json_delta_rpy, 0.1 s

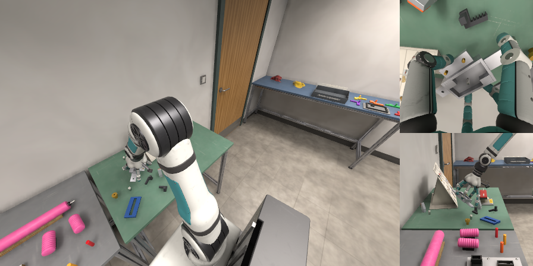R 603 -64 115, 49 -7 -87, 67 67 32, 78, tips 0 -52 146, 89 -29 145, 24 38 146, -23 39 146, -90 -29 145. Base. Camera -7 118 771, 47 -63 -63, -80 -60 0

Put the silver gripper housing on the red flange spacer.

{"arm": {"position": {"x": -14.2, "y": -18.3, "z": 5.7}, "rotation": {"roll": 1.3, "pitch": 0.0, "yaw": -5.2}, "grip": 0.40, "middle": {"middle_x": 1.7, "middle_y": -0.3, "middle_z": 0.0}, "ring": {"ring_x": -1.7, "ring_y": -0.3, "ring_z": -0.4}}}
